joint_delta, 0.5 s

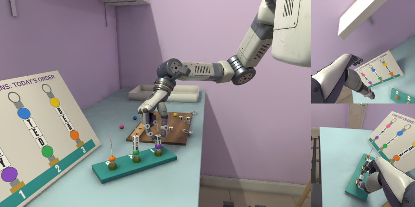R joints 16 41 -37 111 63 -59 0, 422 -103 83, -24 25 -94, 72 70 0, 12, tips 15 28 124, 15 66 125, 6 44 65, -10 42 58, -22 41 53. L joints 101 10 -71 77 62 -97 61, 625 -19 495, 0 0 -100, -100 0 0, 96, tips 15 12 123, 21 -106 124, 4 -106 125, -13 -107 122, -28 -104 102. Torso joints 790. Camera 281 565 364, 21 -94 -26, -98 -21 -2

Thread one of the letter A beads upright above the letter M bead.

R534524512464592475412501t501499500i500502500m500499507r500499506l500499505 L500499500499500500500500
